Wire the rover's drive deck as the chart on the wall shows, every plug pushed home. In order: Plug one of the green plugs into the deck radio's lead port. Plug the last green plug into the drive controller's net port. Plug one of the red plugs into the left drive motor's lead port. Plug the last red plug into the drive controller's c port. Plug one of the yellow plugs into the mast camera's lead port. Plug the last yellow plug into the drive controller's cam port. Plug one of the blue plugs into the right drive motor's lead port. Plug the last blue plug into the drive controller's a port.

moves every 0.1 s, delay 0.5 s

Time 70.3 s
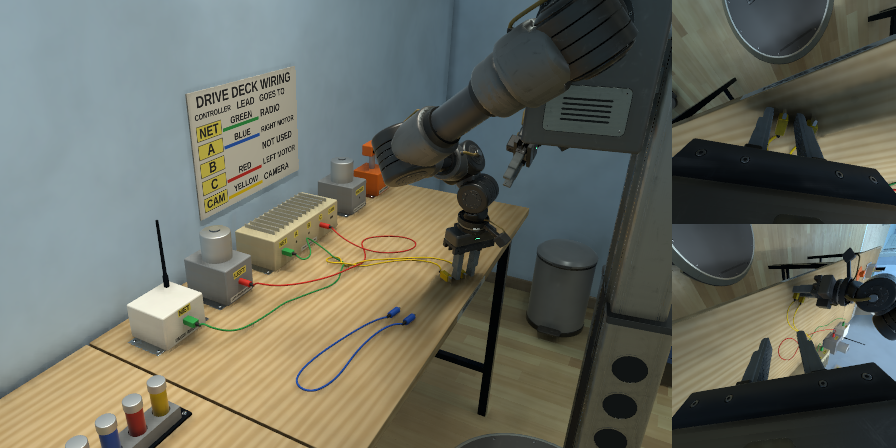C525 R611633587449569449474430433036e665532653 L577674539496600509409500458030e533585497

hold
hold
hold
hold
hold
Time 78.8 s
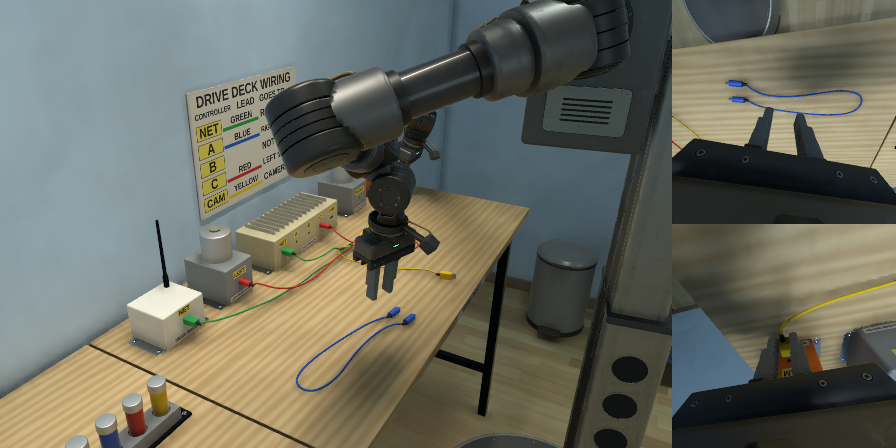C525 R550665670474596514450500414016e611554653 L522645473494599508423500436030e495552420

R499500500
R498500501
R497499502
R496499503
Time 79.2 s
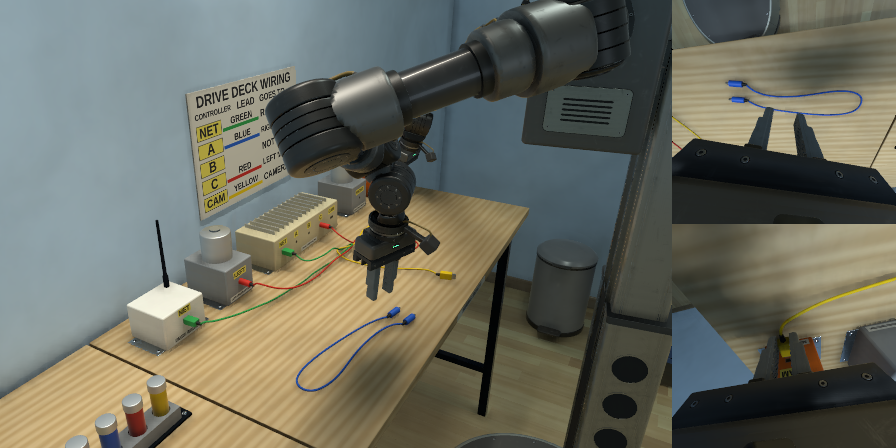C525 R549665670474595515450500414016e611554653 L522645473493599508423500436030e495552420

R495500503
R494500503
R494500503
R494500504
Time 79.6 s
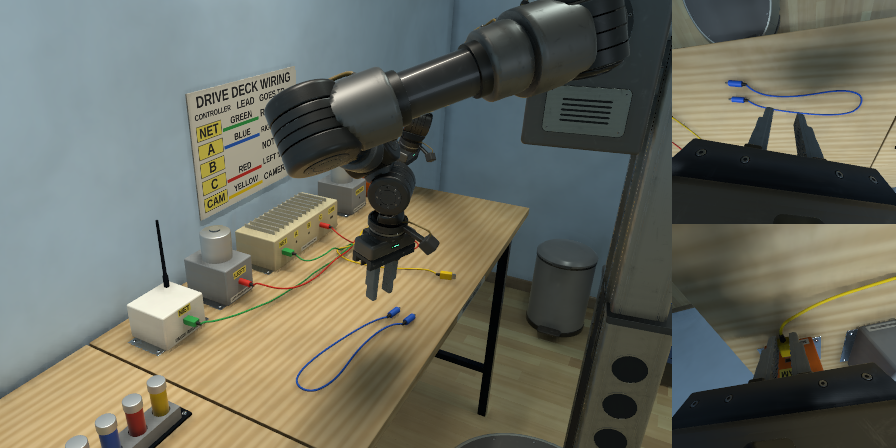C525 R549665670474596515450500414016e611555653 L522645473494599508423500436030e495552420

R493500504
R492500505
R491500506
R490500507
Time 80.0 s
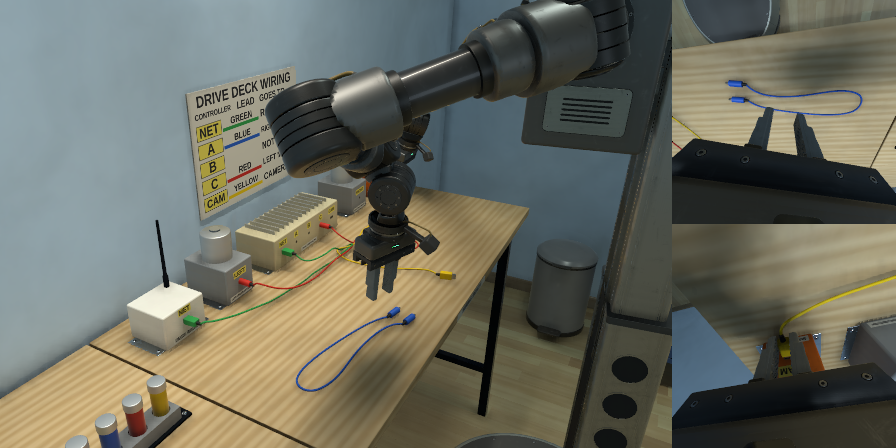C525 R547665671474596515450500413016e609555652 L522645473494599508423500436030e495552420

R489500507
R499501501500500500500
R499501501501500501500
hold
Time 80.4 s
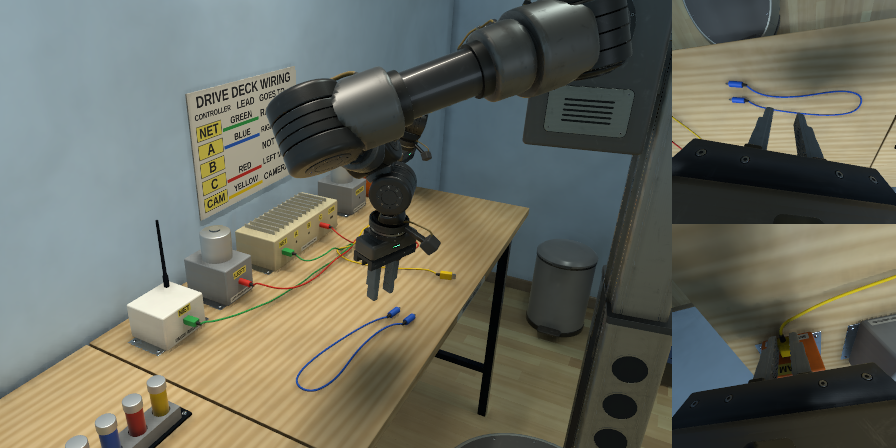C525 R546665672475596514450500413016e607556651 L522645473493599508423500436030e495552420

hold
hold
hold
R500500500
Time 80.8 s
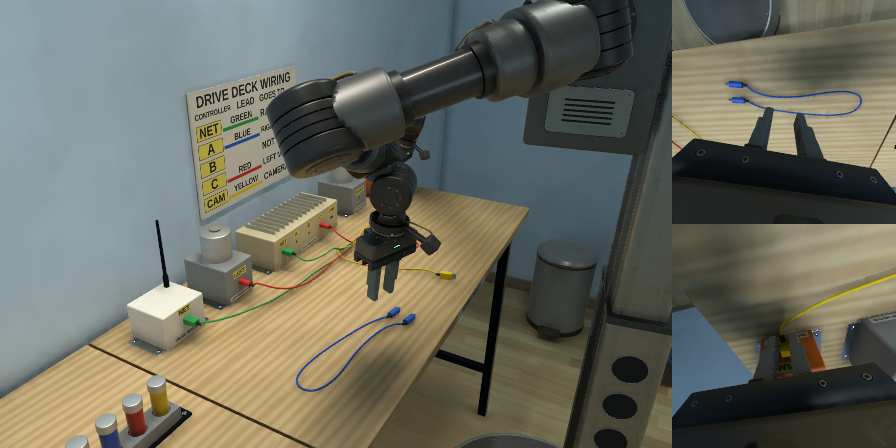C525 R545665672476596514450500413016e606556651 L522645473493599508423500436030e495552420

R501500499
hold
R502500499500501500500
hold
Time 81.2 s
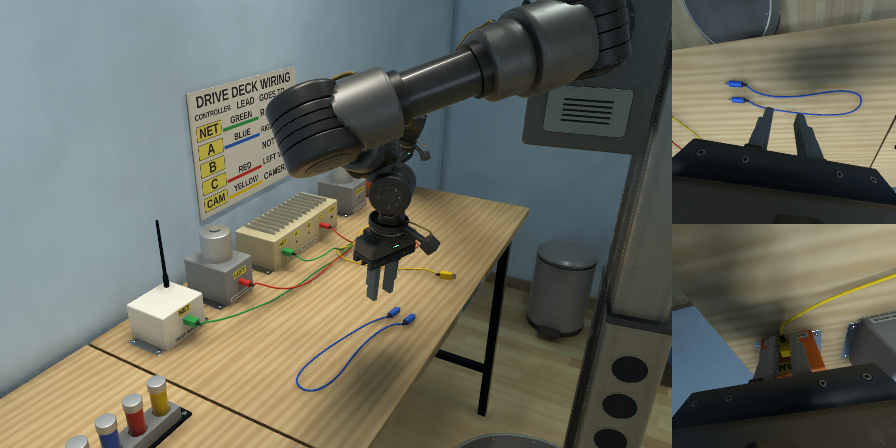C525 R545665672475596514450500413016e607556651 L522645473493599508423500436030e495552420

R502500499500500500500 L500500500
hold
hold
R502500499500500500515
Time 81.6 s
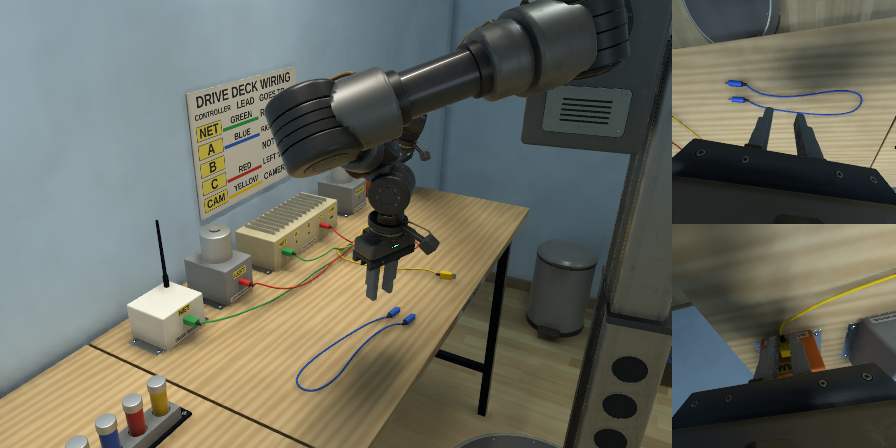C525 R545665672475596515450500413016e607556652 L522645473494599508423500436030e495552420

R502500499500500499514
hold
R500499500500500500500
hold
hold
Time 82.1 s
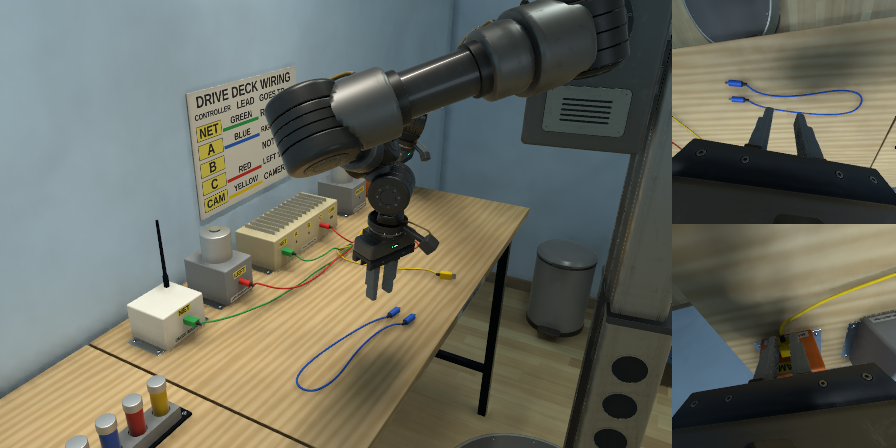C525 R545665672474595515450500414016e608556652 L522645473494599508423500436030e495552420

R502494499
R506484496499500499500
R516478491497500495500
R529479482494499489500
R540482476492494486500
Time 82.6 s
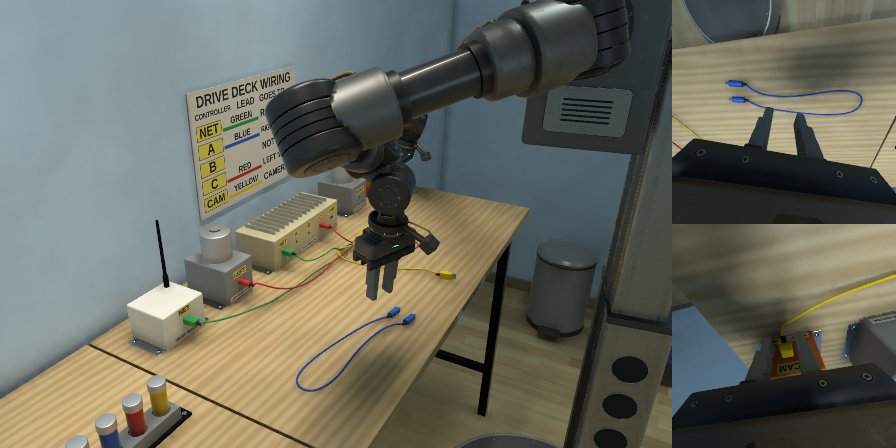C525 R546665672475596515449500414030e608556652 L522645473494599508423500436030e495552420

R547484472493486487500e518481508
R547486472495479490500e523480508
R543488474498475494500e527485506
R535490479499476496500
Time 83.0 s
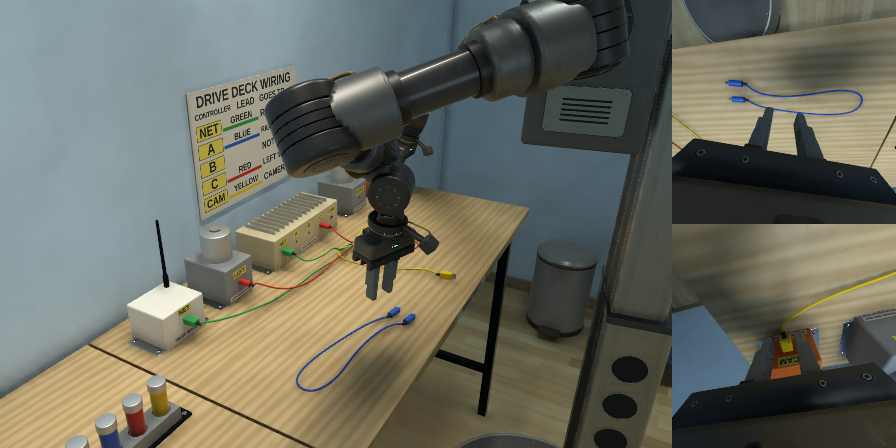C525 R548660671477596514449500414030e611552654 L522645473494599508423500436030e495552420

R526492485499481498500
R515495490499488499500
R506498496
hold
